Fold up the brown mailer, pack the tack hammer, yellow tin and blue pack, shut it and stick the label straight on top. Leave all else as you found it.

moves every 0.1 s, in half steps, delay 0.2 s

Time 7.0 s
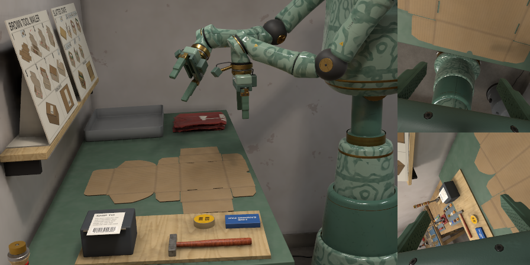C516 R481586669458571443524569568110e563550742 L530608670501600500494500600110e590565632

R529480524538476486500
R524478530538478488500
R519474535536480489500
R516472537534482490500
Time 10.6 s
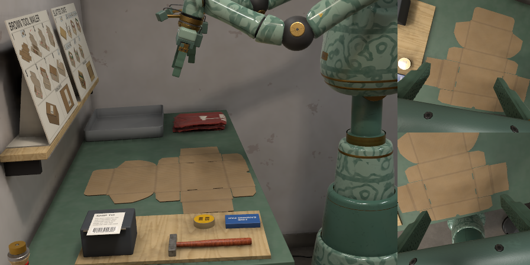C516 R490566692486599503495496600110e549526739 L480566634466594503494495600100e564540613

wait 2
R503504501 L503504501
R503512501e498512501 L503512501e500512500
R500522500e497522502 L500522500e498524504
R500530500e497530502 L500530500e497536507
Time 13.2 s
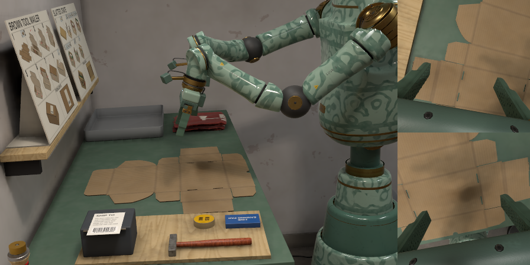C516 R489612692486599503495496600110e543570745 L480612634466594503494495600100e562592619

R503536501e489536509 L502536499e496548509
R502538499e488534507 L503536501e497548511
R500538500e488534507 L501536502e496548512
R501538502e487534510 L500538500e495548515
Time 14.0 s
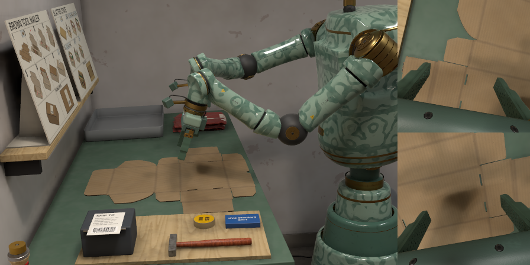C516 R490629692486599503495496600110e537586749 L480629635466594503495495600100e561614625

R503508501e493498507 Le499514522
hold
R503498501
hold
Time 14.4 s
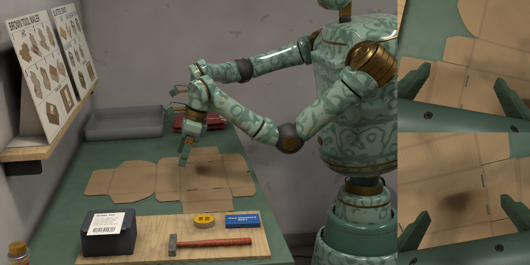C516 R490632692486599503495496600110e535586751 L480632635466594503495495600100e560618630

hold
hold
R500536488 L478526499
R500570477 L457554499501500502500
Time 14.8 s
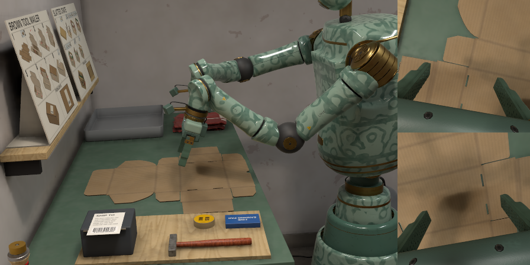C516 R490632692486599503495496600110e535586751 L480632635466594503495495600100e561617630

R498586471 L451564497
R499580472 L461560498
R502570477 L475556497
R502558485 L485554498
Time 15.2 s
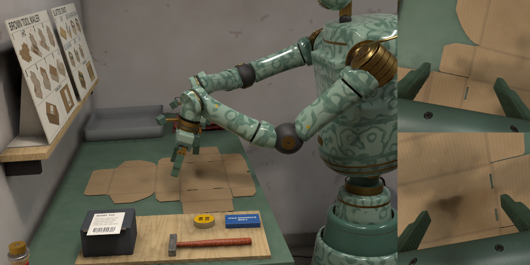C516 R489644688486599504495496600110e537593746 L473641635466594503494495600100e558616624

R500544493 L493552500
R501534497 L498548501
R500518500 L503530501
R502506499501500502500
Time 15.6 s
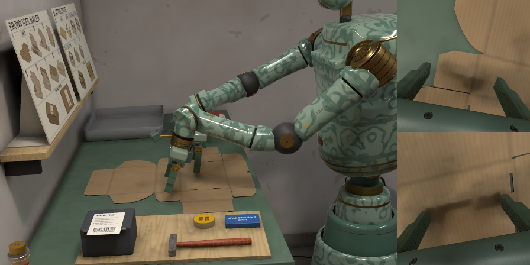C516 R489657685486599504495496600110e539599741 L468653634466594503494495600100e558615621

hold
L500498500
hold
hold
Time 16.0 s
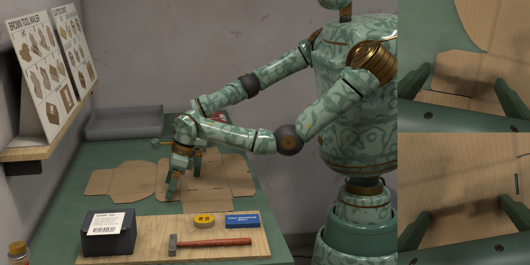C516 R489660685486599504495495600110e540600740 L469657634465594503494494600100e558616620

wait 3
R501502502
R501508502
R501512502
R501518502
R501522502 L500500500
R501526502
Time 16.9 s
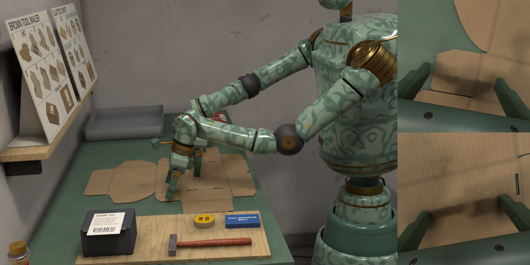C516 R489660685485599503495497600109e540601740 L469657634465594503495494600100e558616620

R501528502
hold
hold
hold
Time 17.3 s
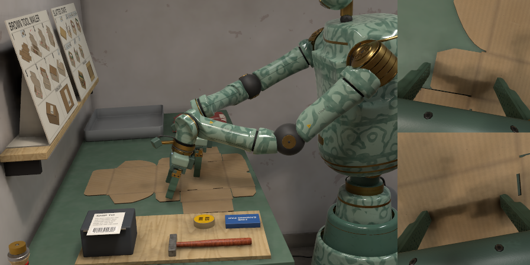C516 R489660685485599500495499600109e541601741 L469657635465594503495495600100e558616620

R501530502 L496504498
R501532502 L496508498
L496512498
L497514499500502500500
L497512499
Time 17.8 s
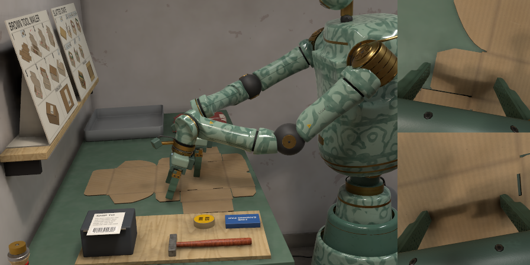C516 R489661685485599500495499600109e541601741 L469658635465594503495495600100e558616620

L496510498
L496508498
L497508499
L497508499
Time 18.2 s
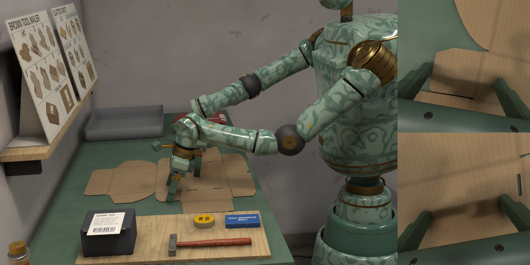C516 R489661685486599500495499600109e540601741 L469660634465594503495495600100e559617620

L497504499
hold
hold
hold
hold
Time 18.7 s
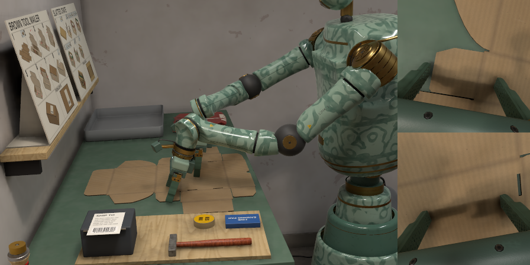C516 R489661685486599500495499600109e540601741 L469660634465594503495495600100e559617620

hold
L497502502
L496502505
L494504506501500497500
L494504506
L494502506502500499500
hold
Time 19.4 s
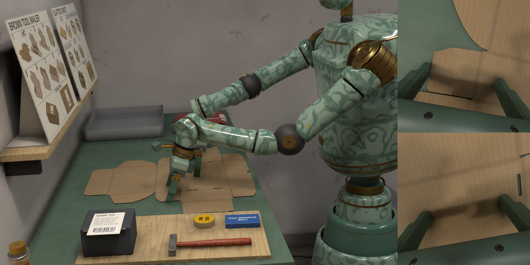C516 R489661685485599500495499600109e540601741 L469660635466594503495495600100e558616620

hold
L496486505510502501500
L495468508517502501500
L496460509522500501500
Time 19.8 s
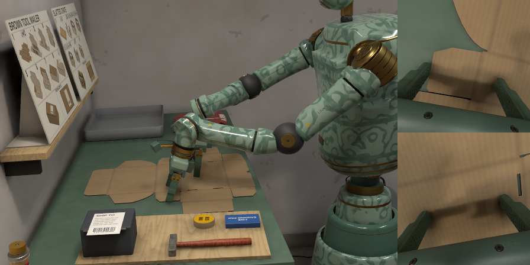C516 R489661685486599500494499600109e540601741 L469660635466594503495495600101e558615621

L496462512524500501500
L495462515527502502500
R501534502 L494464518527502502500
L494478513520500502500
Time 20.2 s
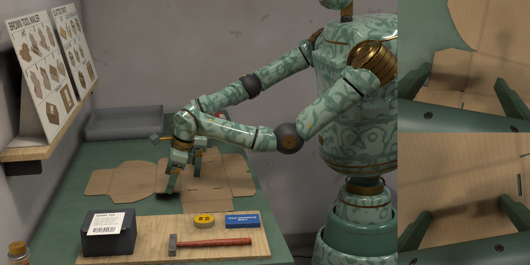C516 R489661684486599500494499600109e540601741 L469649637466592520495477597101e558615620

hold
hold
hold
L496508490519502500500
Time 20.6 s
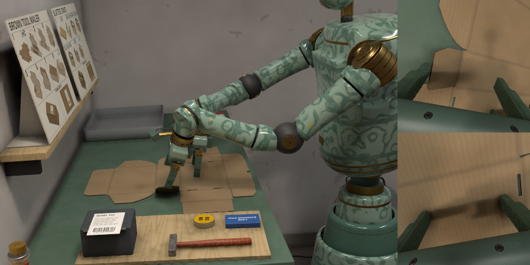C516 R489661684485599500494499600109e541601741 L469646638465590526495470595100e557615620

L497514476534502502500
L496518467540500503500
L497516469537500503500
L497516480533500500500
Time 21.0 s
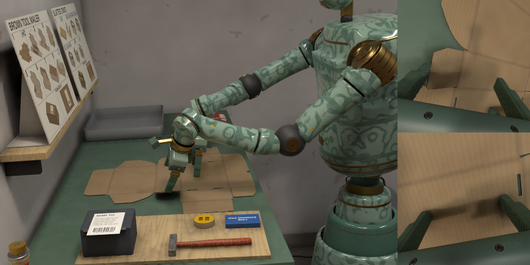C516 R489661684485599500494500600109e541601741 L469648634464582544496452587100e559617615

L499516494526500500500
L496510509515500502500
L495502522
L495484529502500499500
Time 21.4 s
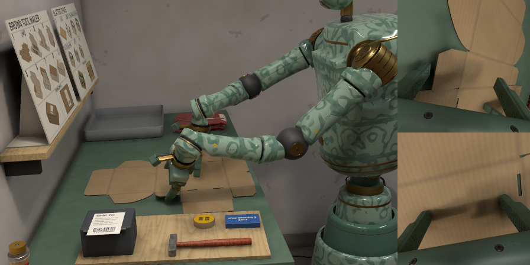C516 R489661684486599500494499600109e541601741 L469650632463572559497436577100e559617613

L496468531
L494462536
L495466541
L493474549
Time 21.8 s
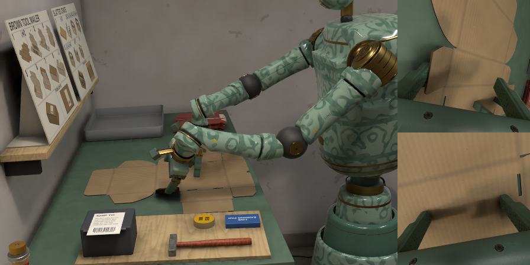C516 R489661684485599500494499600109e541601741 L469645638463572559496435576100e559617615

L492484555
L493498561
L494512558
L494528551
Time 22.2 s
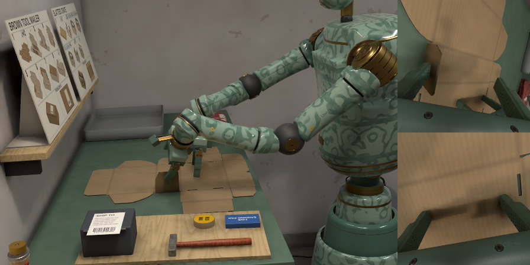C516 R489661684485599500494499600109e540601741 L468640651463572559497436576100e558616622

L495536541
L496536528
L495528515
L496502498
